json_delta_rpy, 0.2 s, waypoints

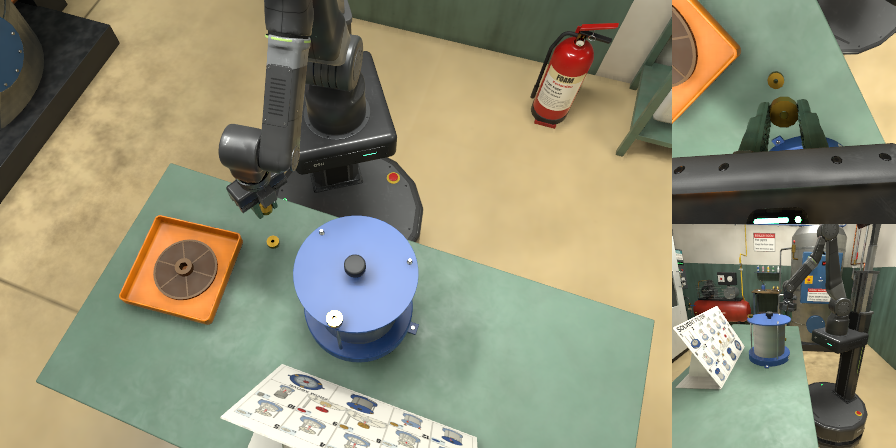R 324 -207 151, 0 0 -100, -46 89 0, 27. Base. Camera 917 -111 1170, -45 4 -89, 20 98 -6

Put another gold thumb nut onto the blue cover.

{"arm": {"position": {"x": 25.6, "y": 25.4, "z": 30.0}, "rotation": {"roll": 0.0, "pitch": 0.0, "yaw": 26.5}, "grip": 0.13}, "base": {"forward": 0.2, "left": 0.5, "turn_left": 0.0}}
